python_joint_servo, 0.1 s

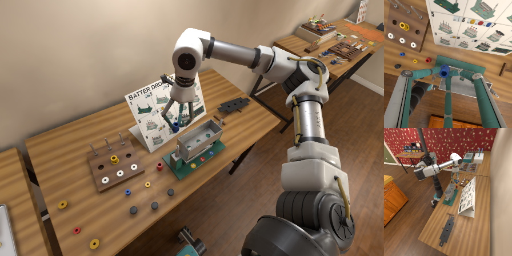R joints 114 54 -103 101 -76 93 -30, 488 -221 1096, 1 1 -100, -25 -97 -1, 15, tips 0 -28 200, 6 4 200, -6 4 200. Torso joints 382. Base. Camera 159 73 1627, 41 -48 -78, -63 -77 13
arm.servo_j([1.989, 0.949, -1.789, 1.766, -1.333, 1.622, -0.518])
arm.gripper.move(0.015)
arm.move_thumb(0.000, -0.028, 0.200)
arm.move_index(0.006, 0.004, 0.200)
arm.move_middle(-0.006, 0.004, 0.200)
torso.move(0.382)
base.move(0.000, 0.000, 0.000)

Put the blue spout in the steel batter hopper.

arm.servo_j([2.016, 1.120, -1.778, 1.813, -1.364, 1.696, -0.745])
arm.gripper.move(0.001)
arm.move_thumb(0.000, -0.021, 0.199)
arm.move_index(0.003, -0.001, 0.198)
arm.move_middle(-0.003, -0.001, 0.198)
